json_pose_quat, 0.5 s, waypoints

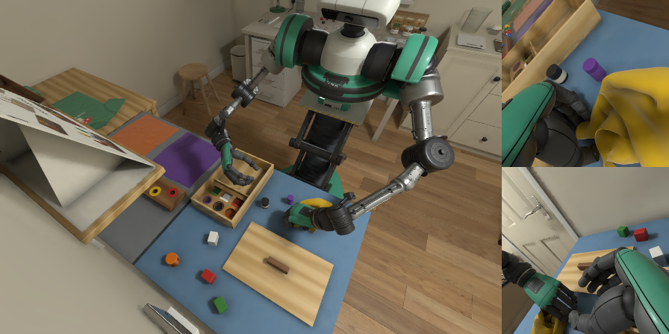R 535 -94 944, -17 92 -35, 98 18 0, 33, tips 15 23 125, 21 71 125, 4 71 125, -12 71 122, -28 73 109. L 542 100 795, 1 -1 -100, 20 98 -1, 29, tips 15 -24 125, 21 -69 125, 4 -68 125, -12 -68 122, -28 -71 109. Base. Camera 919 162 1534, -53 -36 -77, -53 85 -3
{"right": {"position": [0.535, -0.094, 0.944], "rotation": [0.438, -0.527, -0.632, -0.363], "gripper": 0.033, "thumb": [0.015, 0.023, 0.125], "index": [0.021, 0.071, 0.125], "middle": [0.004, 0.071, 0.125], "ring": [-0.012, 0.071, 0.122], "little": [-0.028, 0.073, 0.109]}, "left": {"position": [0.542, 0.100, 0.795], "rotation": [0.004, 0.098, 0.995, -0.004], "gripper": 0.029, "thumb": [0.015, -0.024, 0.125], "index": [0.021, -0.069, 0.125], "middle": [0.004, -0.068, 0.125], "ring": [-0.012, -0.068, 0.122], "little": [-0.028, -0.071, 0.109]}, "base": [0.000, 0.000, 0.000]}

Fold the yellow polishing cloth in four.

{"right": {"position": [0.536, -0.095, 0.944], "index": [0.021, 0.070, 0.125], "middle": [0.004, 0.072, 0.125], "little": [-0.027, 0.074, 0.109]}, "left": {"position": [0.542, 0.099, 0.793], "rotation": [0.004, 0.099, 0.995, -0.003], "gripper": 0.012, "thumb": [0.015, -0.033, 0.124], "index": [0.021, -0.059, 0.125], "middle": [0.004, -0.058, 0.125], "ring": [-0.012, -0.059, 0.122], "little": [-0.028, -0.061, 0.109]}}
